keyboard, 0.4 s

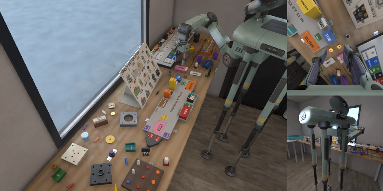R 266 848 1274, 0 100 -1, -56 0 83, 49. Base. Camera 1814, 0 69 73, 100 0 0

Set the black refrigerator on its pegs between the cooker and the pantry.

> d44 f1 w103 e30
